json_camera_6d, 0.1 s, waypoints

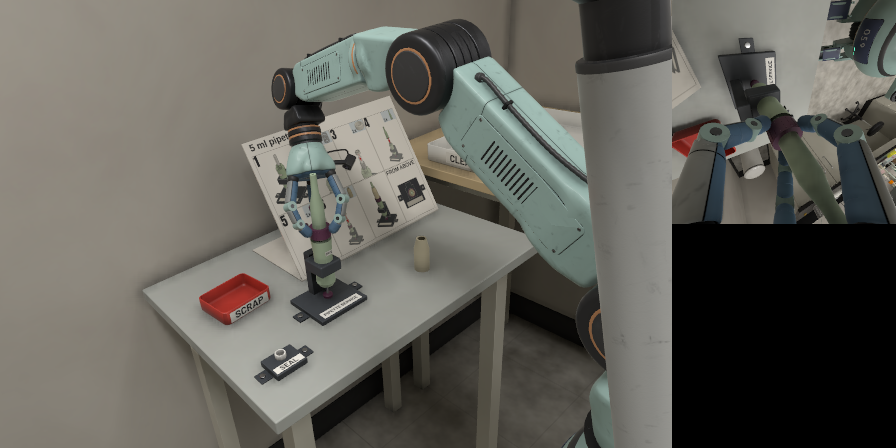R -29 6 940, 16 99 -4, 7 -6 -100, 36, tips 0 -26 146, 22 14 147, -22 15 147. Base. Camera 1351, -10 -88 -46
{"arm": {"position": [-0.029, 0.006, 0.940], "rotation": [0.985, -0.156, 0.078, 0.070, -0.056, -0.996], "gripper": 0.036, "thumb": [0.000, -0.026, 0.146], "index": [0.022, 0.014, 0.147], "middle": [-0.022, 0.015, 0.147]}, "base": [0.000, 0.000, 0.000]}

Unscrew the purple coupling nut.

{"arm": {"position": [-0.029, 0.006, 0.940], "rotation": [0.985, -0.157, 0.076, 0.067, -0.062, -0.996], "gripper": 0.041, "thumb": [0.000, -0.029, 0.146], "index": [0.025, 0.016, 0.147], "middle": [-0.025, 0.017, 0.147]}, "base": [0.000, 0.000, 0.000]}
